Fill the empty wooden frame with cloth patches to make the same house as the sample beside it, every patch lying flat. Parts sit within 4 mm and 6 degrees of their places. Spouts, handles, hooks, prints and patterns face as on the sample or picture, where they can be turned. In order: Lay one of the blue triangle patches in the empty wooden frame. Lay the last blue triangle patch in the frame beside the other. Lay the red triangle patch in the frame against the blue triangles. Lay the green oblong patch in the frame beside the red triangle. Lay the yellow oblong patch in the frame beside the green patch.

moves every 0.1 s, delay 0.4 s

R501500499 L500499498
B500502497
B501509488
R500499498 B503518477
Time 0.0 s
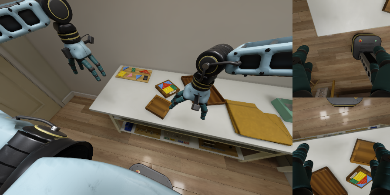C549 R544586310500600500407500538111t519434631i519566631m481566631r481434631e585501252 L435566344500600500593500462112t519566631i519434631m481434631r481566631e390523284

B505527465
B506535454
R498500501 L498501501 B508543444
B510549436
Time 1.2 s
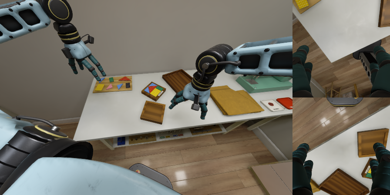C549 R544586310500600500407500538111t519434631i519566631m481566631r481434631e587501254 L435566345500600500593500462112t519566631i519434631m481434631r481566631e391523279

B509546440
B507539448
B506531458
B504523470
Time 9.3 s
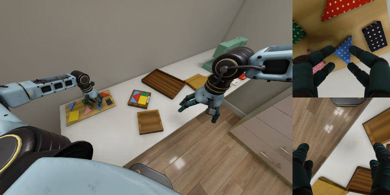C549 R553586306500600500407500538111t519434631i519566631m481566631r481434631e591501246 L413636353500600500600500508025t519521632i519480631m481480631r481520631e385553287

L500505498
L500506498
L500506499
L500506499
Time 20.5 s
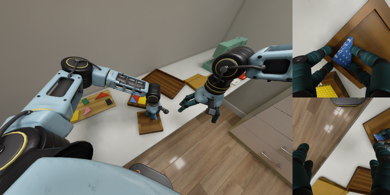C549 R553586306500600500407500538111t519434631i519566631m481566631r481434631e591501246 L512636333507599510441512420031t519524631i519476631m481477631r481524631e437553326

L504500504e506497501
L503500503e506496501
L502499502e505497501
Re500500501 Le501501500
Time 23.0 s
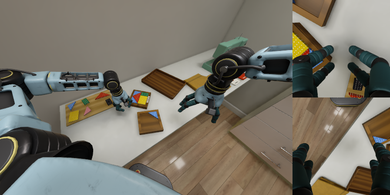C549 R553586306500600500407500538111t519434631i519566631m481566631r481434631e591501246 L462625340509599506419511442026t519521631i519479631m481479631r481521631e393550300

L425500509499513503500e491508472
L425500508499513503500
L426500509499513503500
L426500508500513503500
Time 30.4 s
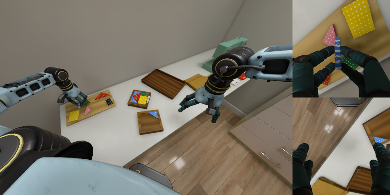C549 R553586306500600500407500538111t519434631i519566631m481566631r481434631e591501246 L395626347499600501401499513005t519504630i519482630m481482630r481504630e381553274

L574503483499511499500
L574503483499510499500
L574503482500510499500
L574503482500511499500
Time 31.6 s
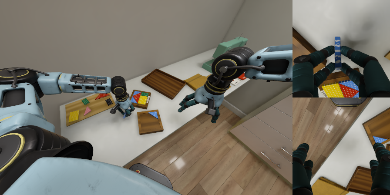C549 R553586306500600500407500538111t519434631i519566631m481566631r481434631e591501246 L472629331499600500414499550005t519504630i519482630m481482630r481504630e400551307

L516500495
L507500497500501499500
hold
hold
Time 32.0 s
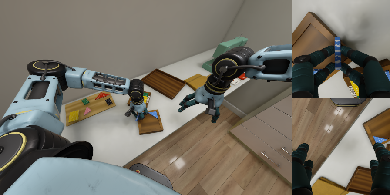C549 R553586306500600500407500538111t519434631i519566631m481566631r481434631e591501246 L490630327499600500419499558005t519504630i519482630m481482630r481504630e416552319

hold
hold
hold
L499500500
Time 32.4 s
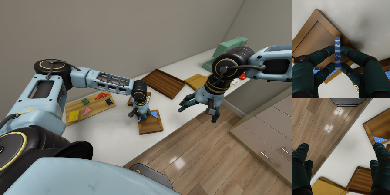C549 R553586306500600500407500538111t519434631i519566631m481566631r481434631e591501246 L493630326500600500419500559005t519504630i519482630m481482630r481504630e420552321

hold
hold
Lt500494497i500514494m500514494r500492496
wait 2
L505502501501500502500
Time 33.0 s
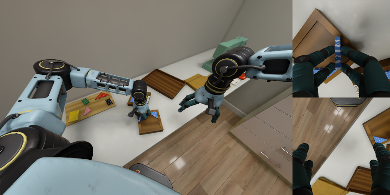C549 R553586306500600500407500538111t519434631i519566631m481566631r481434631e591501246 L493630327500600500419500559005t519504630i519482630m481482630r481504630e420552321

L511506503503500504500
L514510504504500505500
L514513503504500505500
L509514501
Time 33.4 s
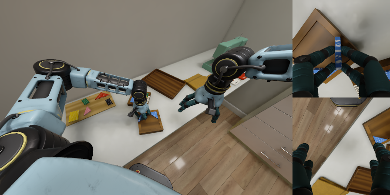C549 R553586306500600500407500538111t519434631i519566631m481566631r481434631e591501246 L493630327500600500419500559005t519505630i519483630m481483630r481505630e420552321

L504513500
L500509499
hold
hold
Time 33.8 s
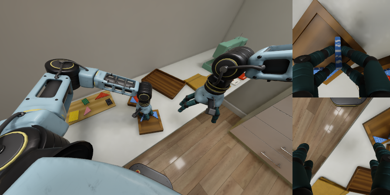C549 R553586306500600500407500538111t519434631i519566631m481566631r481434631e591501246 L496634328495600504420494559005t519505630i519483630m481483630r481505630e427553323

hold
Lt500495498i500510497m500510497r500493497
Lt500498499i500503499m500503499r500498499
Lt500501500i500499500m500499500r500501500
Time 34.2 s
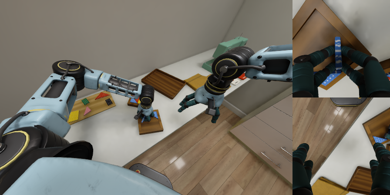C549 R553586306500600500407500538111t519434631i519566631m481566631r481434631e591501246 L497637328494600504420492559005t519505630i519483630m481483630r481505630e429555324

Lt500503500i500497500m500497500r500503500
Lt500505500i500496500m500495500r500505500
Lt500518500i500488500m500488500r500517500
Lt500516501i500491501m500491501r500516501
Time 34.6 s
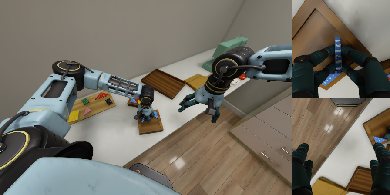C549 R553586306500600500407500538111t519434631i519566631m481566631r481434631e591501246 L497637328494600505420492559006t519505630i519482630m481482630r481505630e429555324

Lt500511501i500497501m500497501
Li500504500m500504500
L498498501i500504500e500496500
L495497503501500501500m500503500
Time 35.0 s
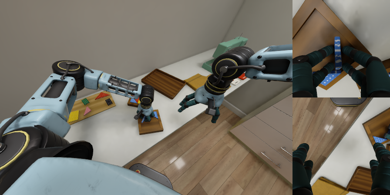C549 R553586306500600500407500538111t519434631i519566631m481566631r481434631e591501246 L497637328494600505420492559019t519513630i519477631m481477630r481512630e429555324

L493496504
L493496504501500502500
L496496502501500502500
L499498500502500503500
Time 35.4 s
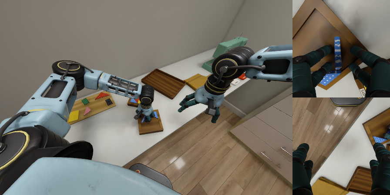C549 R553586306500600500407500538111t519434631i519566631m481566631r481434631e591501246 L497637329494600505420492559032t519523631i519475631m481475631r481523631e429555324

L502500498502500503500
L503502497502500503500
L500503498
L497502500
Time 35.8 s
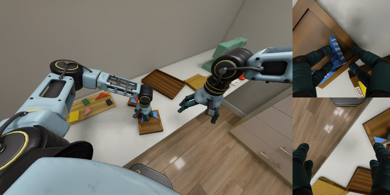C549 R553587306500600500407500538111t519434631i519566631m481566631r481434631e591501246 L495637330492600506420490559031t519524631i519476631m481476631r481524631e428554324

L495501502
L495500503
L496500502
L497499501
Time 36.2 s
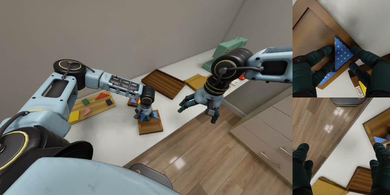C549 R553587306500600500407500538111t519434631i519566631m481566631r481434631e591501246 L496637330489599508420486559031t519524631i519476631m481476631r481524631e430554324

hold
hold
hold
hold
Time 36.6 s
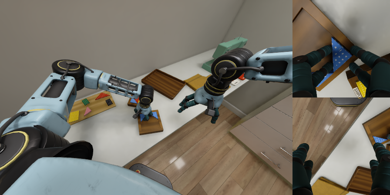C549 R553587306500600500407500538111t519434631i519566631m481566631r481434631e591501246 L494638331489599508420486559031t519524631i519476631m481476631r481524631e429555324

L501492499
L501483499501499500500
L497473501500496500500
L490468504500491500500t500504500i500497500m500497500r500504500
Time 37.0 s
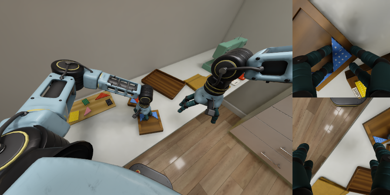C549 R553587306500600500407500538111t519434631i519566631m481566631r481434631e591501246 L494638331489599508420486559031t519524631i519476631m481476631r481524631e429554324

L479474511500480499500
L469484518500470499500r500503500
Re500502501 L461493523499462498500e470497487
L457498526499459498500
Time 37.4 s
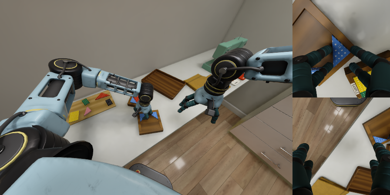C549 R553587306500600500407500538111t519434631i519566631m481566631r481434631e591501246 L493633331489599508419486557031t519524631i519476631m481476631r481524631e428553323

L455499527500459498500
L454499526500459499500
L454499526500459499500
L455500526501459498500
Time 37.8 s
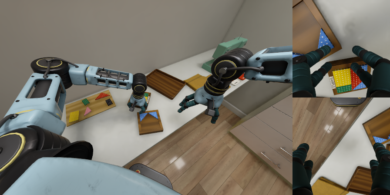C549 R553587306500600500407500538111t519434631i519566631m481566631r481434631e591501246 L484626337489599504405488529038t519527631i519473631m481473631r481527631e418550320

L455500526501459498500
L455499526502459499500
L455499526502459499500
L455499526502459499500
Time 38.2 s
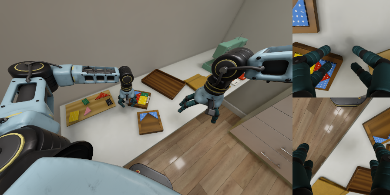C549 R553587306500600500407500538111t519434631i519566631m481566631r481434631e591501246 L468625347491600498403491479038t519527631i519473631m481473631r481527631e408550314

L456499526502459499500
L456499526502459500500
Re500502501 L455499526502459500500e496498496
L456499525503459500500
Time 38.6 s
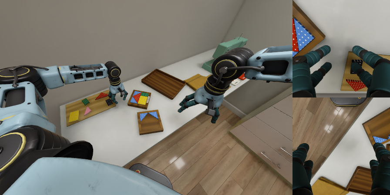C549 R553587306500600500407500538111t519434631i519566631m481566631r481434631e591501246 L452626356495600495425493434038t519527631i519473631m481473631r481527631e401551308

L456499525503459501500
L456499525503459501500
L459502524503460501500
L463506521503462501500
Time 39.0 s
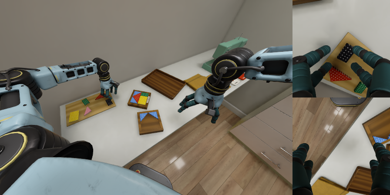C549 R553587306500600500407500538111t519434631i519566631m481566631r481434631e591501246 L436626366499600495467495406038t519527631i519473631m481473631r481527631e398552305

L471517516502472501500
L480525512502482501500
L489527506
L496523502
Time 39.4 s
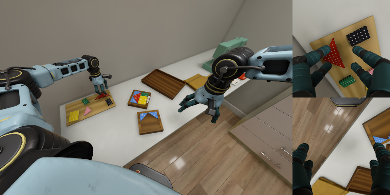C549 R553586306500600500407500538111t519434631i519566631m481566631r481434631e591501246 L420626375501600498517498402038t519527631i519473631m481473631r481527631e398552305

L500514499
hold
hold
hold
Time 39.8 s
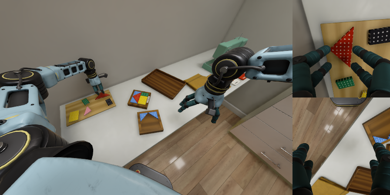C549 R553587306500600500407500538111t519434631i519566631m481566631r481434631e591501246 L412633381500600499544499410038t519527631i519473631m481473631r481527631e401555308

L501499499
hold
L501501498
L500503497500501500500
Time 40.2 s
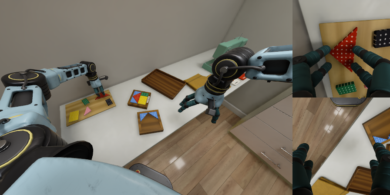C549 R553586306500600500407500538111t519434631i519566631m481566631r481434631e591501246 L411637381500600500544500410038t519527631i519473631m481473631r481527631e402556309

L500505497
L500507498
L501506498
L501505499
L501503497e502498502
L502502496
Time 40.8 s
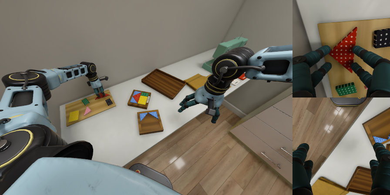C549 R553587306500600500407500538111t519434631i519566631m481566631r481434631e591501246 L411638380500600500543500410038t519527631i519473631m481473631r481527631e402556309

L503501494
L503502494
L503502494
L502503494
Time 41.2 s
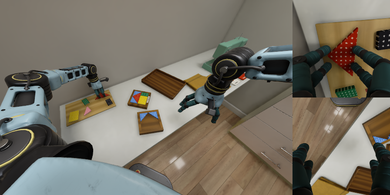C549 R553587306500600500407500538111t519434631i519566631m481566631r481434631e591501246 L411640380500600500543500410038t519527631i519473631m481473631r481527631e403557309

L502502495t500499500
Lr500500501
hold
hold
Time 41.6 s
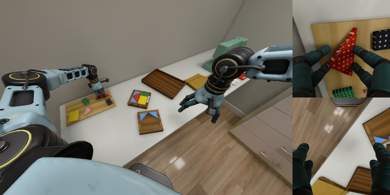C549 R553586306500600500407500538111t519434631i519566631m481566631r481434631e591501246 L412641379500600500543500410038t519528631i519473631m481473631r481527631e402556309

Lt500501500i500505500m500505500
hold
Li500505500m500505500r500500499
Li500505500m500505500
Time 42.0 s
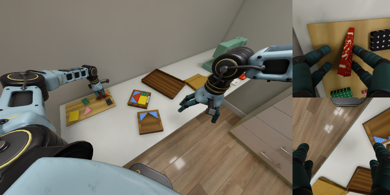C549 R553586306500600500407500538111t519434631i519566631m481566631r481434631e591501246 L413641378500600500543500410038t519527631i519473631m481473631r481528631e401556308

Li500505500m500505500
Li500505500m500505500
Li500505500m500505500
Li500505500m500505500
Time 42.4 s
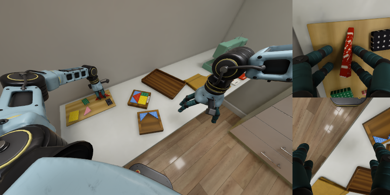C549 R553586306500600500407500538111t519434631i519566631m481566631r481434631e591501246 L413642378500600500543500410034t519528631i519477631m481477631r481527632e401556308

Li500505500m500505500
Li500505500m500505500
Li500505500m500505500
Li500505500m500505500
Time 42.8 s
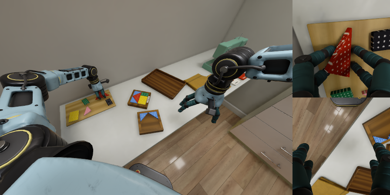C549 R553586306500600500407500538111t519434631i519566631m481566631r481434631e591501246 L413642378500600500543500410029t519528631i519483631m481483631r481527631e401556308

Li500505500m500505500
Li500505500m500505500
Lt500498500i500502499m500502499r500498500
Lt500494499i500507496m500507496r500491498
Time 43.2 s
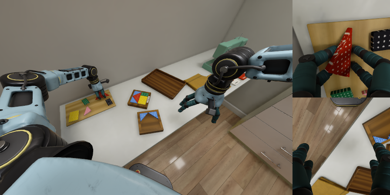C549 R553586306500600500407500538111t519434631i519566631m481566631r481434631e591501246 L413642378500600500543500410023t519528631i519489631m481489631r481527631e401556308

Lt500495500i500502500m500502500r500496500
Lt500496500r500496500
Lt500496501m500496502r500502501
hold
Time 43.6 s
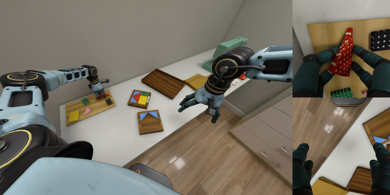C549 R553586306500600500407500538111t519434631i519566631m481566631r481434631e591501246 L413642378500600500543500410017t519528631i519494631m481494631r481527631e401556308

Lt500498499i500504498m500504498r500496499
Lt500495498i500510495m500511495r500489497
Lt500491496i500515492m500517492r500483495
Lm500513494r500486496
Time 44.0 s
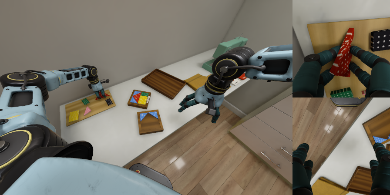C549 R553586306500600500407500538111t519434631i519566631m481566631r481434631e591501246 L413641378500600500543500410010t519522631i519496631m481495631r481523631e401556308

Lt500491497i500511494m500511494
hold
Lr500486495
hold
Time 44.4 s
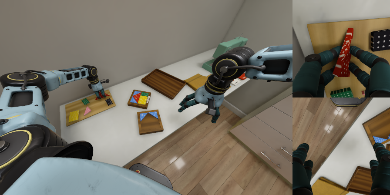C549 R553586306500600500407500538111t519434631i519566631m481566631r481434631e591501246 L413642378500600500543500410006t519520631i519498629m481498629r481520630e401556308

hold
hold
hold
L501499498
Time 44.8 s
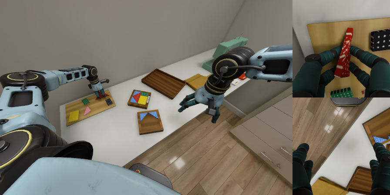C549 R553586306500600500407500538111t519434631i519566631m481566631r481434631e591501246 L413642378500600500543500410005t519520630i519498629m481499629r481520630e401556308

hold
hold
hold
L501490499
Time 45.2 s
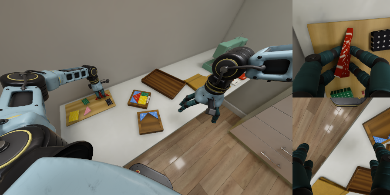C549 R553586306500600500407500538111t519434631i519566631m481566631r481434631e591501246 L413642378500600500543500410005t519520630i519498629m481499629r481520630e401556308

L502480498
L506466496
L512459492
L529462483500502500500
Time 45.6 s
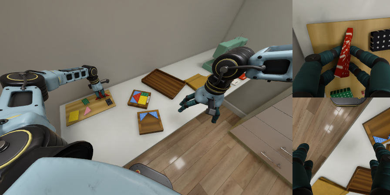C549 R553586306500600500407500538111t519434631i519566631m481566631r481434631e591501246 L413642377500600500543500410005t519520630i519498629m481499629r481520630e401556308

L546471474499504500500
L559484466499506500500
L565492463499506500500
L568498462499506500500e505497506
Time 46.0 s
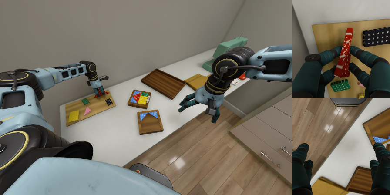C549 R553586306500600500407500538111t519434631i519566631m481566631r481434631e591501246 L415632377500600500543500410005t519520630i519498629m481499629r481520630e398553305

L569499461499506500500i500510495e510497512
L569499461499506499500e514497516
L569500461499506499500e519499519
L569499461500506499500e524498523
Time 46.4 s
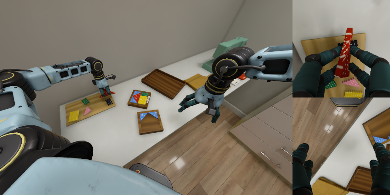C549 R553586306500600500407500538111t519434631i519566631m481566631r481434631e591501246 L433625367499600500537501407005t519520630i519498629m481499629r481520630e395551302

L569499460500506499500e532497525
L569499460499506499500
L568500461499506499500
L569499461499506499500
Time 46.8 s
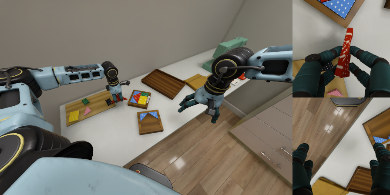C549 R553587306500600500407500538111t519434631i519566631m481566631r481434631e591501246 L457624354499600500531500405006t519520630i519498630m481499629r481520630e399551307

L567500461500506500500e552500525
L562499465500505500500e553500522
L553499469500504499500r500485494e549500515
L541499476499503499500e537501510
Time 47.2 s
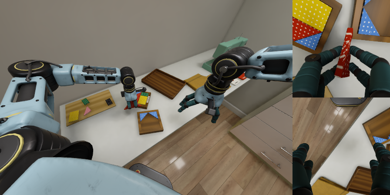C549 R553586306500600500407500538111t519434631i519566631m481566631r481434631e591501246 L481624341499600500524500403006t519520630i519498630m481499629r481520630e411550316

L528500483499502499500
L515500491
L506500495
hold
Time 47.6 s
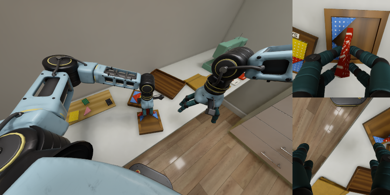C549 R553587306500600500407500538111t519434631i519566631m481566631r481434631e591501246 L502624329499600501517501402006t519520630i519498630m481499629r481520630e429550324

hold
hold
hold
hold
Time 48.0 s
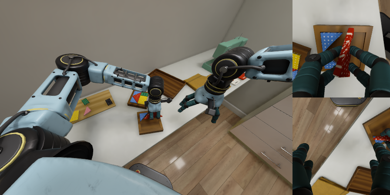C549 R553586306500600500407500538111t519434631i519566631m481566631r481434631e591501246 L510624325499600500516500401006t519520630i519498630m481498629r481520630e436550325

Li500509496
L499500500
hold
hold
hold
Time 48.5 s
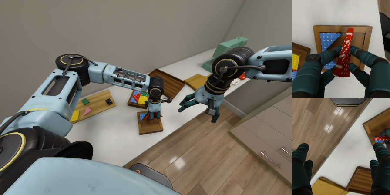C549 R553586306500600500407500538111t519434631i519566631m481566631r481434631e591501246 L510624325500600500516500401006t519520630i519498630m481498629r481520630e436550325

L497505497500501500500
L494512496
L490519494
L488523493501501500500
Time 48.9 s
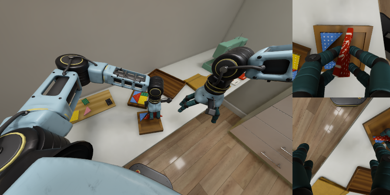C549 R553586306500600500407500538111t519434631i519566631m481566631r481434631e591501246 L510624325500600500516500401006t519520630i519498630m481498629r481520630e436550325

L489524494
L492521496
L496517497
L499514498
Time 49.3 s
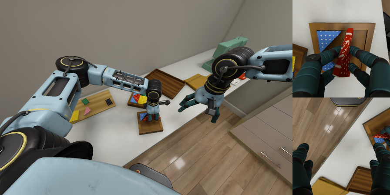C549 R553586306500600500407500538111t519434631i519566631m481566631r481434631e591501246 L507629324500600499515500401006t519520630i519498630m481498629r481520630e434552325

L500509499
hold
hold
hold
